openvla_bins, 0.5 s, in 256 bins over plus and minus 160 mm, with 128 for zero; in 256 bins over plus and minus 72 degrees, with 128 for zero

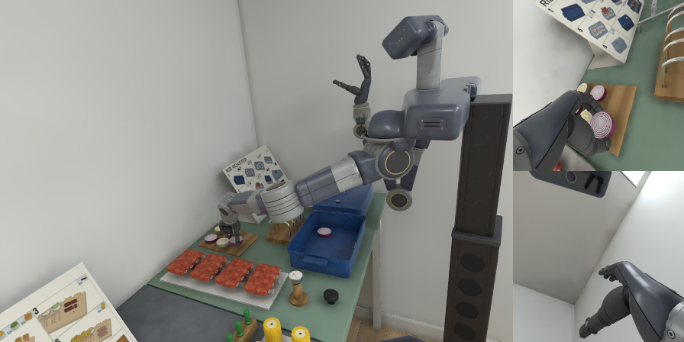R 344 -380 1144, -69 -72 7, 62 -64 -46, 96, tips 15 -12 123, 21 106 124, 4 106 125, -13 107 122, -28 104 102. L -83 273 1217, 13 93 33, 29 28 -92, 50, tips 15 -14 124, 24 -79 125, 6 -79 125, -10 -40 61, -21 -40 55. Base. Camera 694, -13 -94 -33

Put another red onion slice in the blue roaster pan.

128 128 128 128 128 128 255 128 128 128 128 128 128 128 128 128 128 128 128 128 128 128 154 77 110 128 128 128 92 128 128 128 128 128 128 128 127 129 128 127 126 127 127 125 128 128 128
